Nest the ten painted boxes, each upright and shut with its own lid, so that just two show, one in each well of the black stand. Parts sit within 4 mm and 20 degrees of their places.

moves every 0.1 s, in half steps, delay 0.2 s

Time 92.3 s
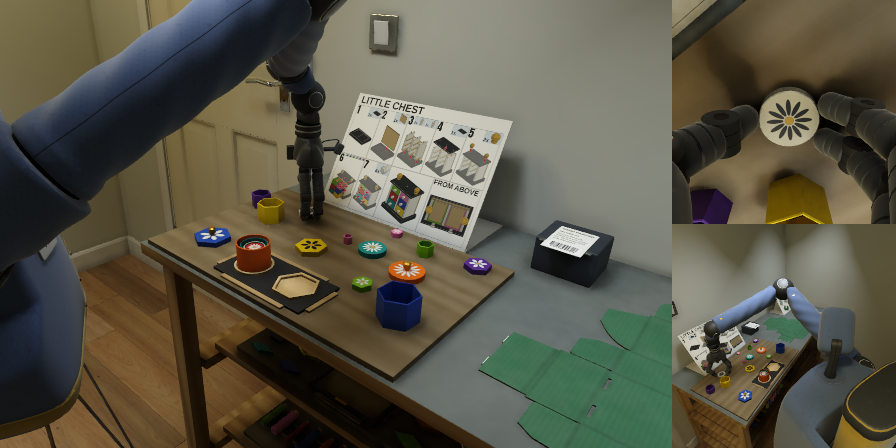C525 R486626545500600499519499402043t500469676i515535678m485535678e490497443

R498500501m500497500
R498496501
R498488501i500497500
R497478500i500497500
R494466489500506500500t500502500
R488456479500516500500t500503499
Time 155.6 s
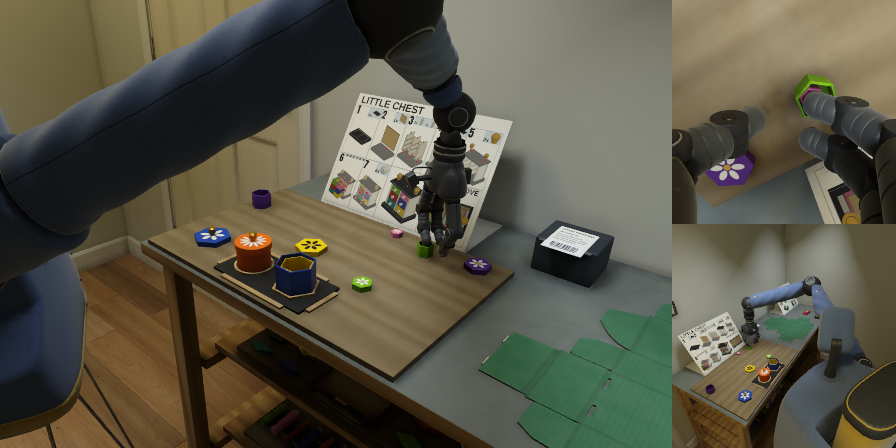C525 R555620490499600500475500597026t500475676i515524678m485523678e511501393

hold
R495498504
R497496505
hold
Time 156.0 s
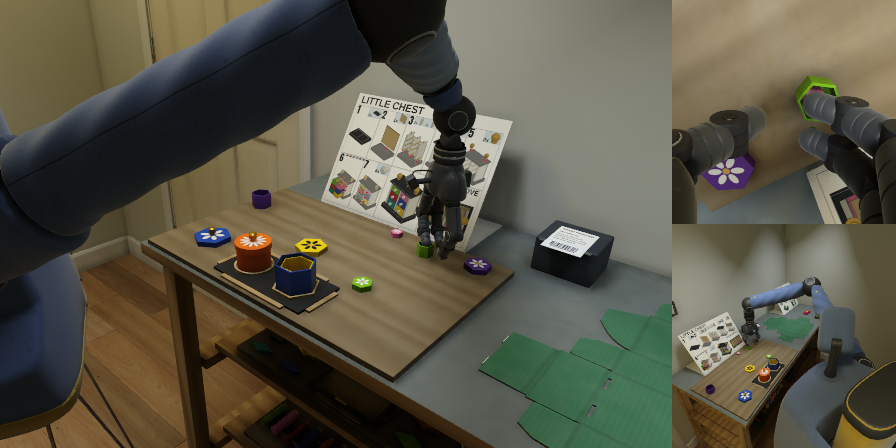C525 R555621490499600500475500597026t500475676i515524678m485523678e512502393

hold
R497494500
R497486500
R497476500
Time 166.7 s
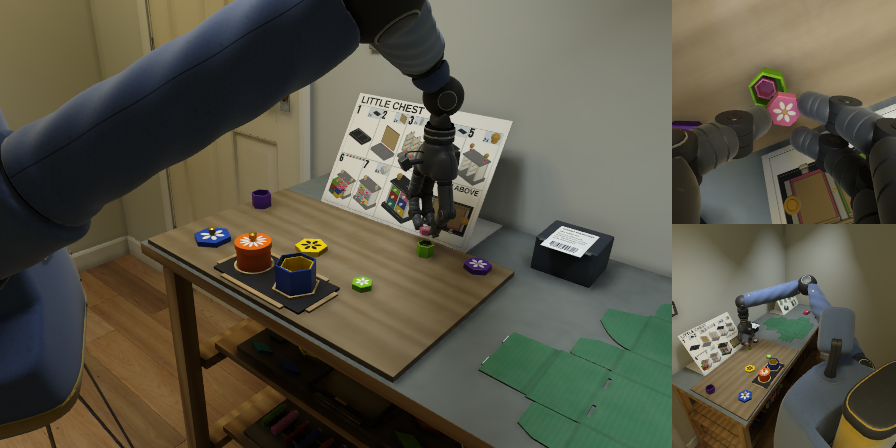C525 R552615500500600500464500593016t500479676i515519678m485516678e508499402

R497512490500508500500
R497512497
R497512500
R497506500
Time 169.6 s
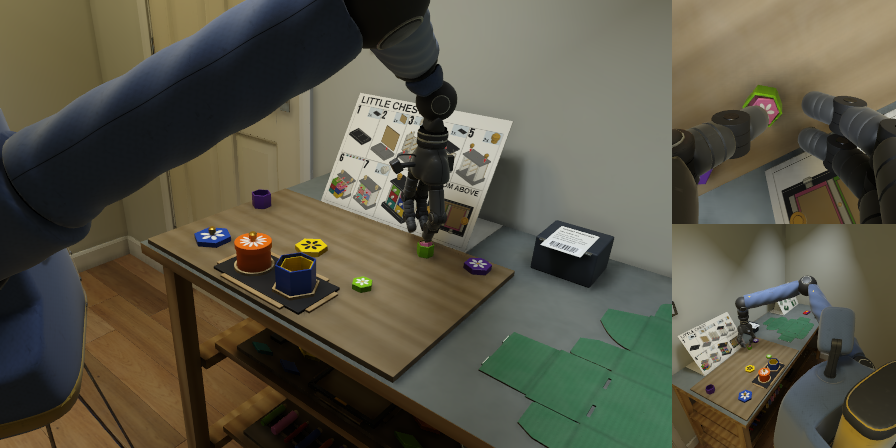C525 R548617500500600500473500596024t500476677i515523678m485523678e509500401

R497506500
R498508501
R498508501
hold
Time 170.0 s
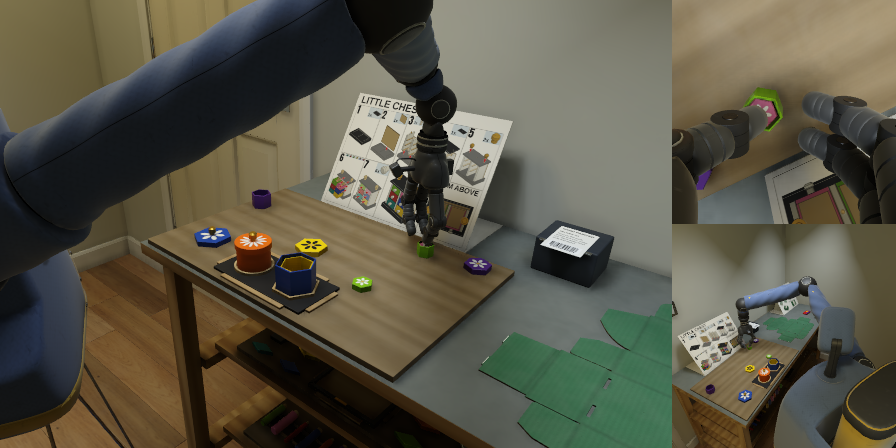C525 R548619500500600500473500596025t500476677i515523678m485523678e510501401

R497504503
hold
R495502504t500499501
R495502504
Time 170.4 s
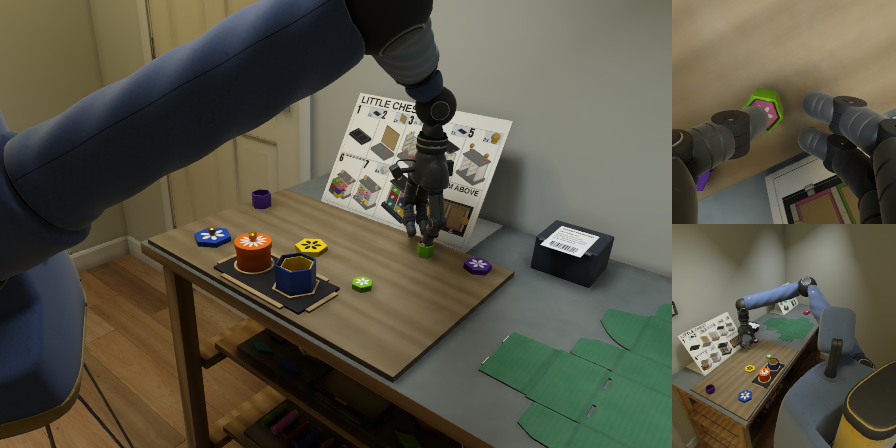C525 R549619500500600499473500596024t500477676i515523678m485523678e510502401

hold
R497502503t500499501
hold
R497496503
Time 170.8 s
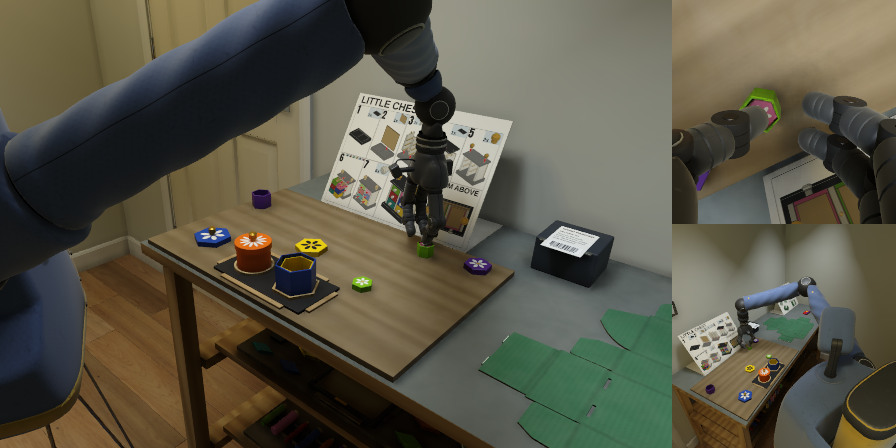C525 R548619501500600499473501596024t500476676i515523678m485523678e510501402

R499490498
R505480491t500499501
R512472480502500499500t500500499
R512484477t500500499
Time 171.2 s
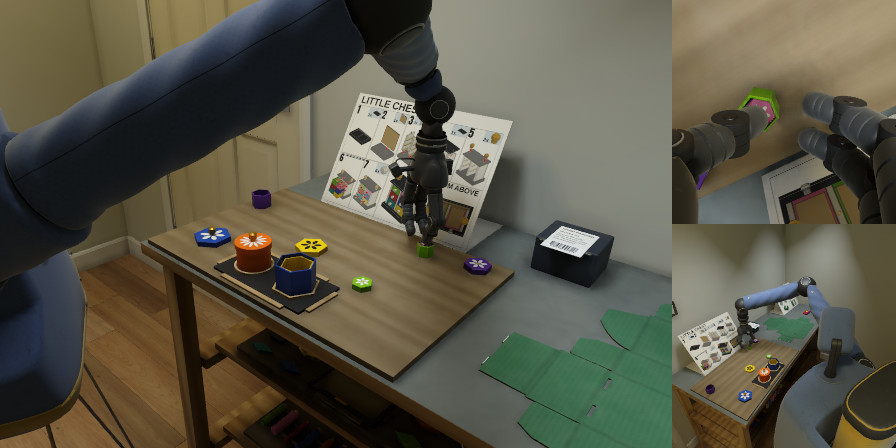C525 R548619501500600499473500596025t500476677i515523678m485523678e510501402

R510504481
R507510489
hold
hold
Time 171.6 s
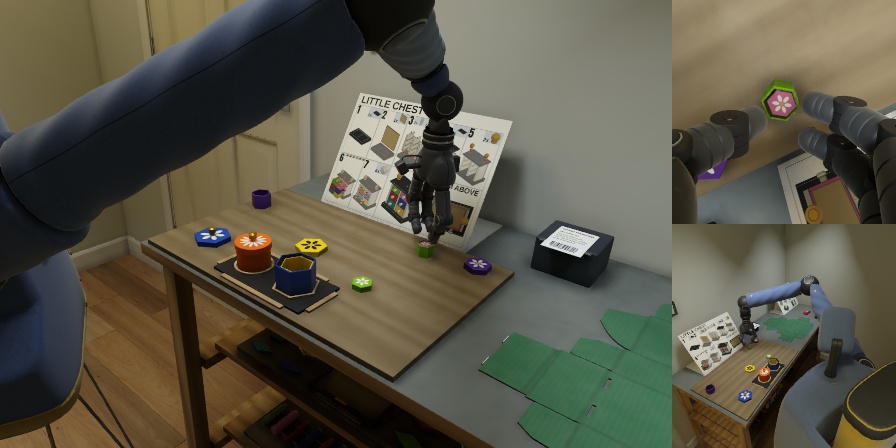C525 R551616496500600500473500596025t500475676i515523678m485523678e510500397

hold
hold
R498494501500498500500t500496500i500505499m500505500e496498508
R498492501500496500500t500494500i500507499m500507500
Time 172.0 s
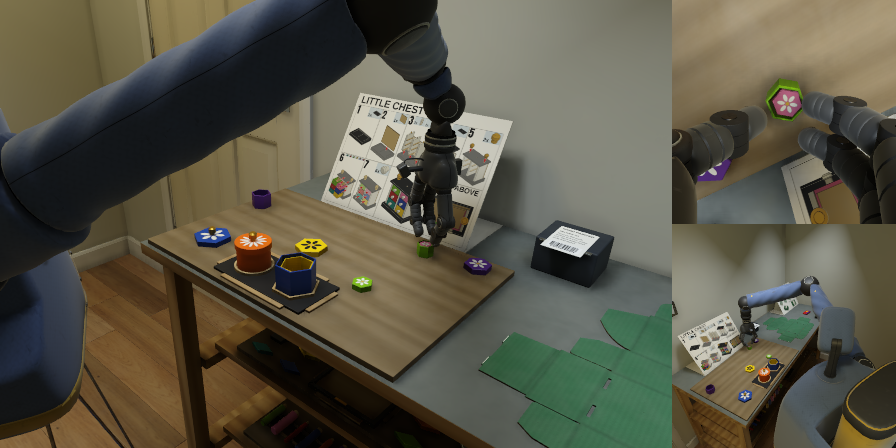C525 R552617496500600500473500596025t500475676i515523678m485523678e510501397

R497490503500490500500i500506500m500506500
R497492500500486500500
R498492501500486500500
R497492503500490500500
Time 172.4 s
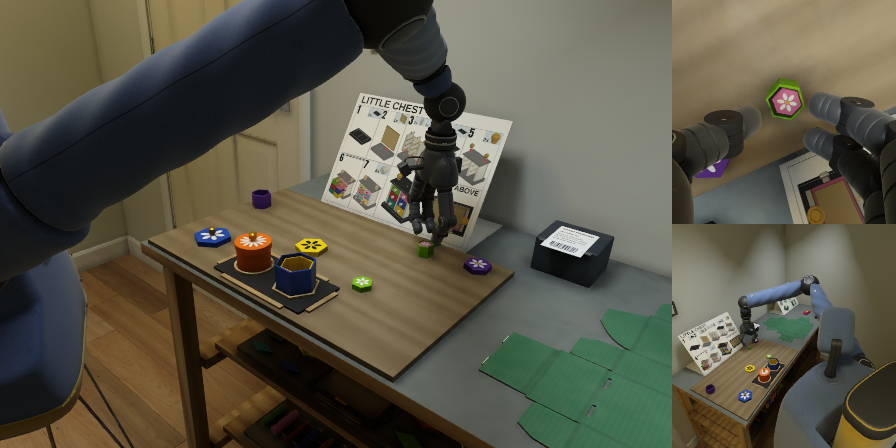C525 R552616496500600500469500595035t500470676i515528678m485528678e509499398

hold
hold
hold
R498510501
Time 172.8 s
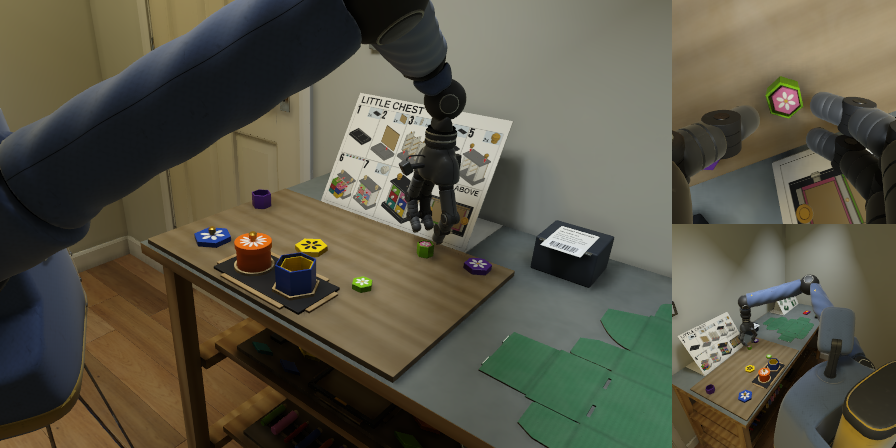C525 R552615496500600500462500593037t500469676i515529678m485529678e508498398

R498522501
R500524500
R500516500
R498514501
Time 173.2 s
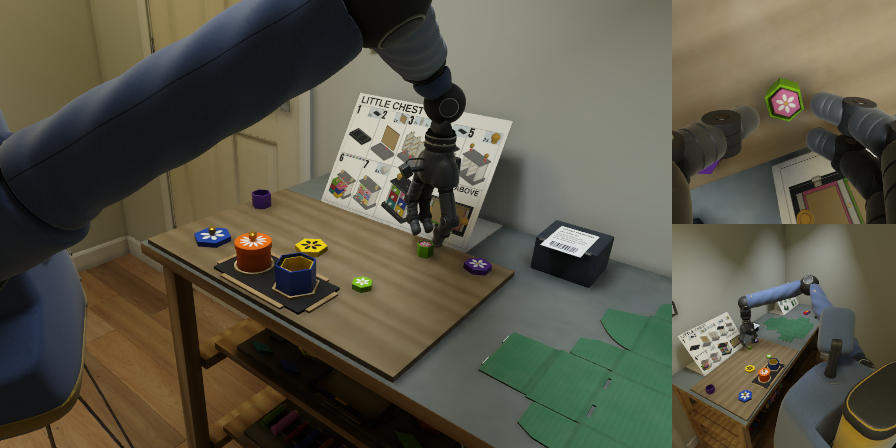C525 R552618496500600500462500593037t500469676i515529678m485529678e509500398

R497512503
R497510503
R498506501
hold
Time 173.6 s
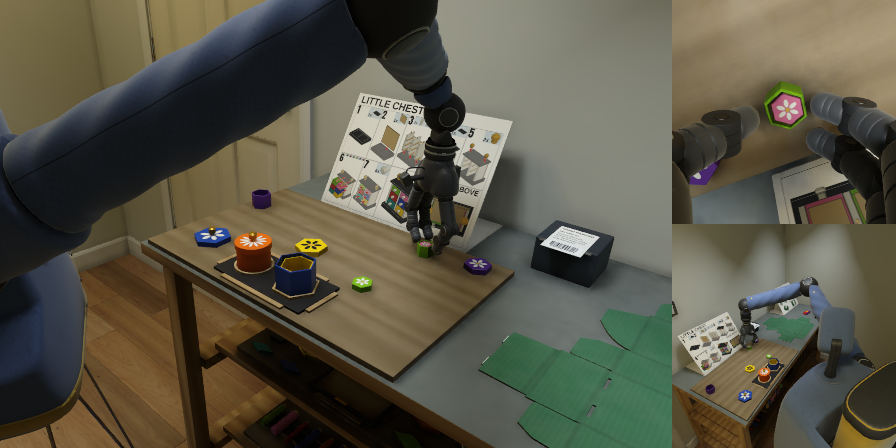C525 R552622496500600500463500593037t500469676i515529678m485529678e511502398

R497498500
hold
hold
Rt500503500i500496500m500496500
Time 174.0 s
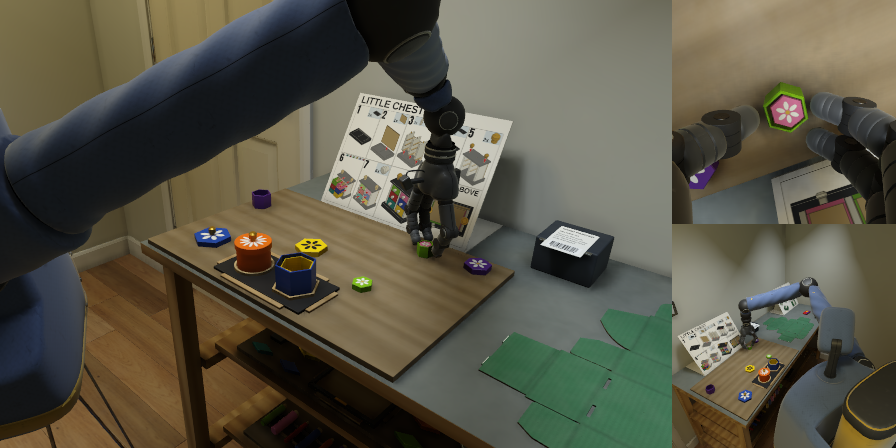C525 R552623496500600500462500593037t500469676i515529678m485529678e511503398

Rt500504500i500495500m500495500
Rt500504500i500495500m500495500
Rt500504500i500496500m500495500
Rt500501500i500498500m500499500
Rt500504499i500496499m500497499
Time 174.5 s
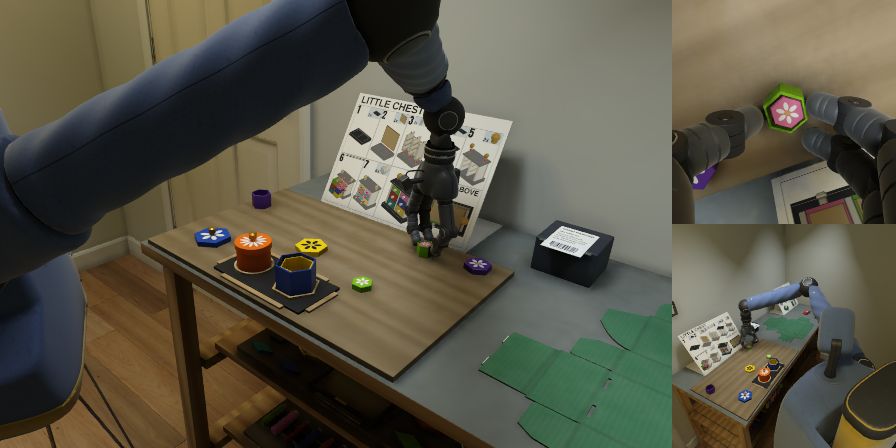C525 R552623496500600500462500593030t500473676i515525678m485525678e511503398

Rt500505499i500495499m500496499
R498494501
R498492501t500505499i500495499
R496484501i500494499m500498500
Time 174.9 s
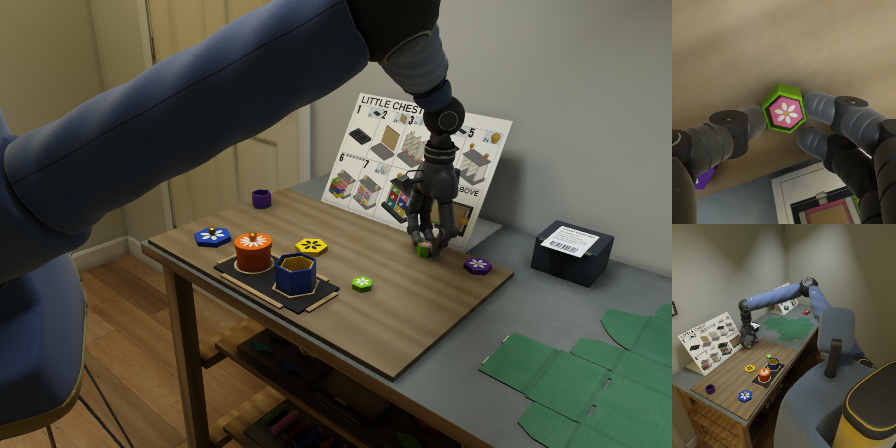C525 R552623496500600500462500593025t500475676i515523678m485522677e511503398

R491478505i500493498e494488508
R479474515499498498500i500494498
R463474525t500503499
R445476537500496500500t500502500i500495499m500501500
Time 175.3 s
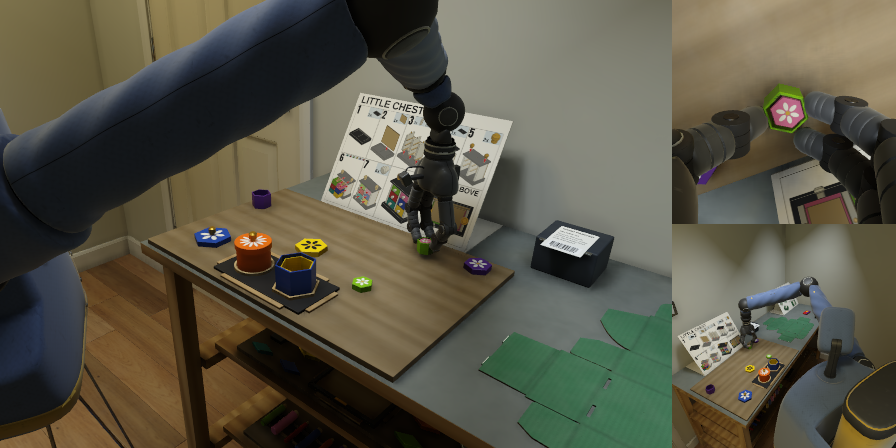C525 R551620497500600500463500593022t500477676i515524679m485519677e510501398

R430478547500494500500t500501500i500496499
R416482556500494500500m500502500e483490540
R413484561500494500500i500497499e483490545
R409486562500494500500t500501499e482492548
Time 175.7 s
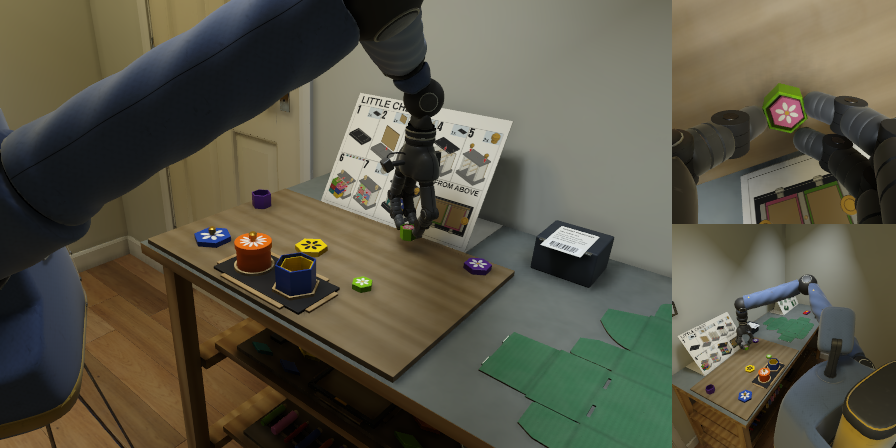C525 R541616504500600500460500591023t500476677i515523679m485519677e507498403

R409488562501494502500e485496548
R409490562500494503500t500502499i500496499
R409490562501494502500t500504499i500495499m500499500
R410492561500494500500t500506499i500494499m500497500
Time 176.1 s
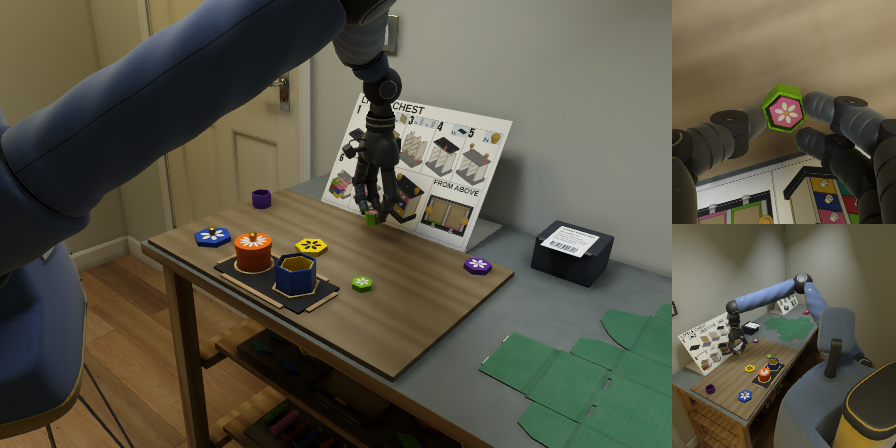C525 R522613517501600500456500590024t500475676i515523678m485520677e503494412

R410492561500492500500i500494498e474498557
R409492562500492500500e470498561
R410492561500494500500t500503499i500495498m500501500e471500560
R407492563501494502500t500502499e471502563
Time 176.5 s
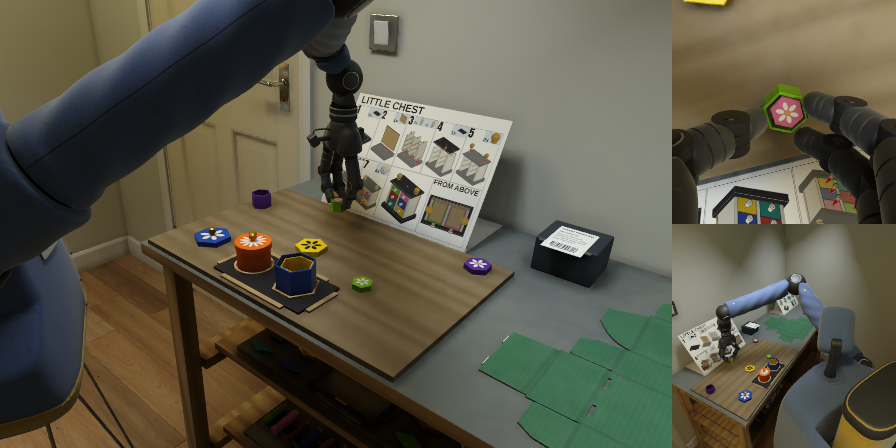C525 R504612530501600500451500587022t500477676i515523679m485518677e498494424

R409492562501494502500t500501500i500496499
R409494562501494502500t500501500m500502500
R412494560500494500500i500497499
R418496554500494500500t500501499e461504560
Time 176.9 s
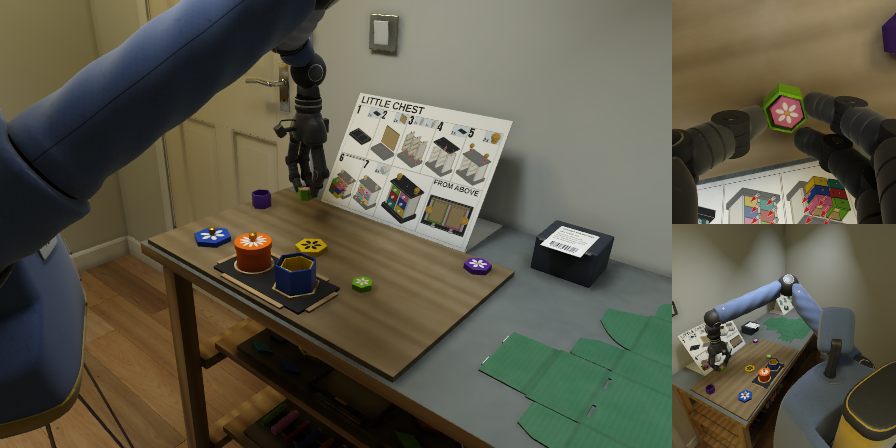C525 R485610544500600500447500585023t500476676i515523678m485519677e491493437

R432496546500494500500e467502548
R450496533e477504535
R465496524t500504499i500496499m500499500
R480498511t500506499i500494499m500497500
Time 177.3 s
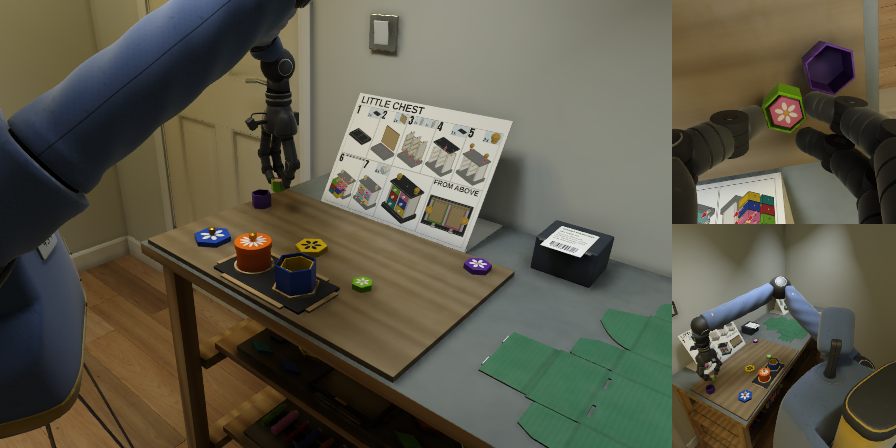C525 R468610555501600500444501583024t500475677i515523678m485520677e483493450

Ri500494498
R499498498501500502500
Rt500503499i500494498m500500499
R497498500t500502499i500496499m500502500
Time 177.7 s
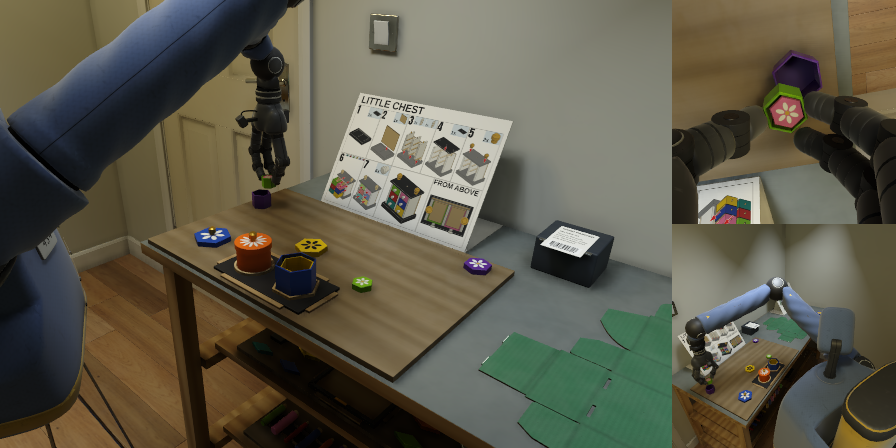C525 R463610559501600500443501582022t500477676i515524679m485518677e480493453

R489500499t500501499
R482502500501502502500t500501500m500502501
R477506501503502503500i500497499
R479508499503502503500t500503499i500496499
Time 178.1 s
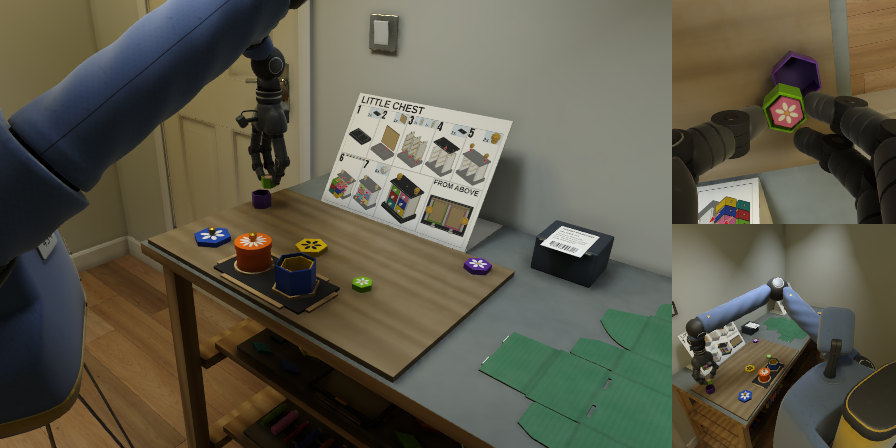C525 R463610559500600500443500582023t500476676i515523678m485519677e481494453

R486510499
R492508499503500503500t500502499
R496510498i500497499
R499510498
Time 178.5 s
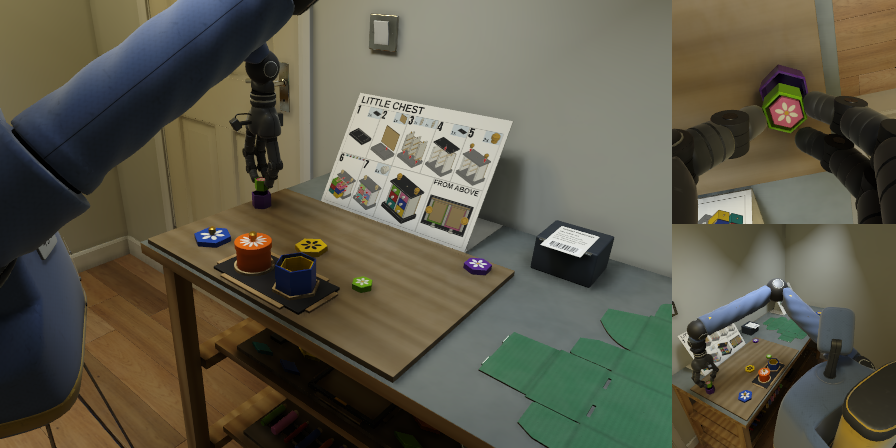C525 R459612559498600502445498583023t500476677i515523678m485520678e483496453

R498512501i500496499
R498514501t500503499
R499512498
R499508498
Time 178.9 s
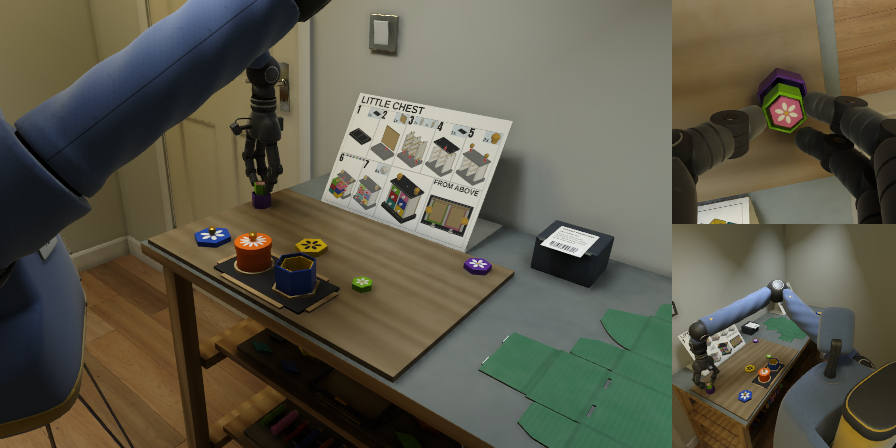C525 R459615559497600503444496583024t500475676i515523678m485520678e485498452

hold
hold
hold
hold
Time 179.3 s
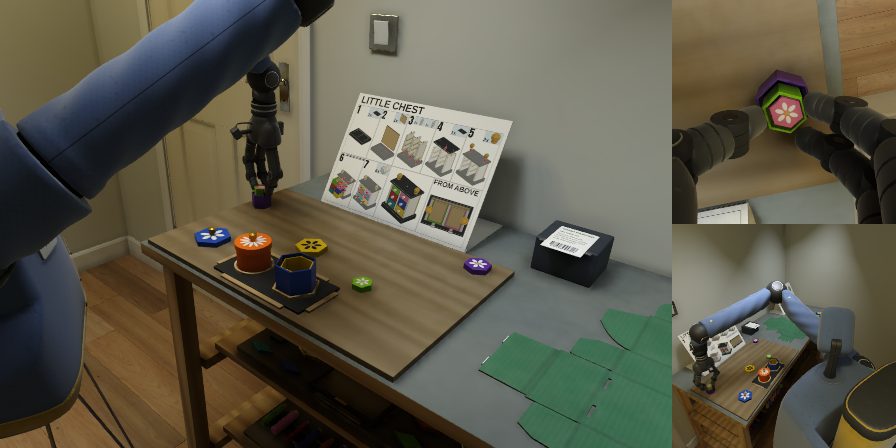C525 R459617559497600503444496583024t500476676i515523678m485520678e485499453

hold
R499498498
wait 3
Rt500497500i500502500m500503500
Rt500498499
Rt500498499
Rt500497500i500502500m500503500
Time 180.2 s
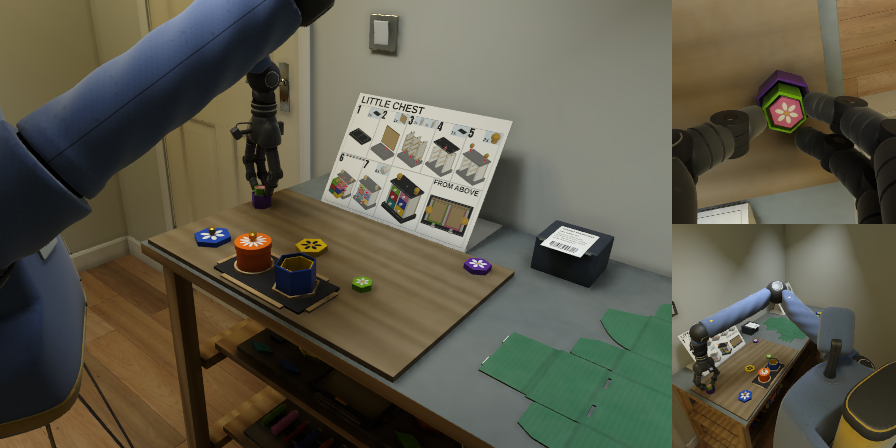C525 R459617558497600503444496583024t500475676i515524678m485521678e485499453

Rt500495501m500503500
Rt500494501i500502499m500503500
Rt500495500i500502499m500503500
Rt500495500i500503499m500504500
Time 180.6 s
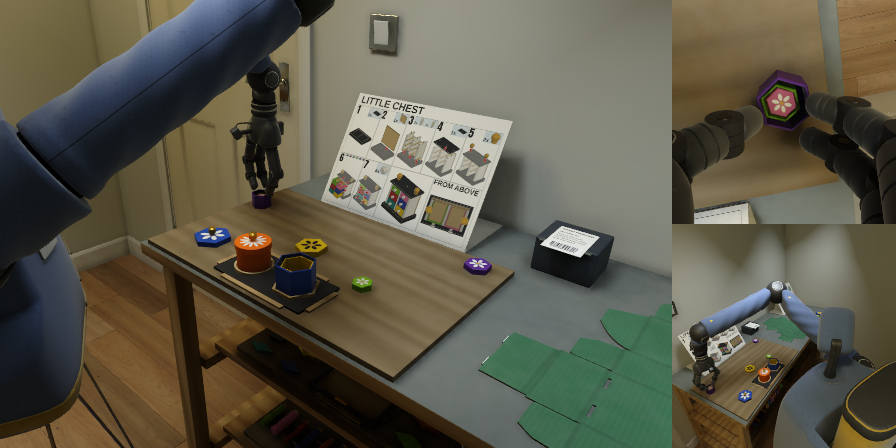C525 R459617558497600503444496583031t500471676i515526678m485524678e485499453

Rt500495500i500504500
Rt500495500i500504500m500504500
Rt500497500i500504500m500504500
Ri500504500
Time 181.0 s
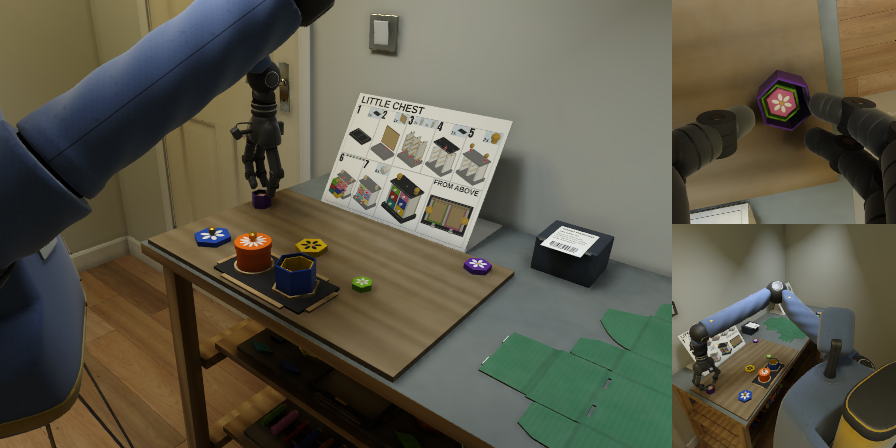C525 R459617559497600503444496583041t500465676i515529677m485528678e485499453

R499496498499500498500t500504500i500499500m500501500
R497492500496500495500m500499500
R496488501495498494500t500504500
R489492499496486495500t500501500i500499500m500498500e478482511
